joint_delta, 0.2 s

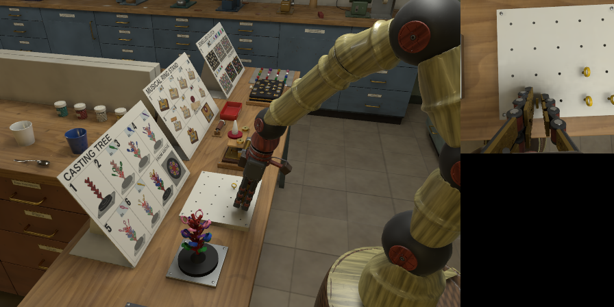R joints 33 -11 37 113 15 30 -45, 433 -216 888, 24 0 -97, -1 -100 0, 13. Torso joints 111. Base. Camera 281 589 1594, 19 -81 -55, -97 -23 0

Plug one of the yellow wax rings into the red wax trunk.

R500500499500499502501487 B500500500
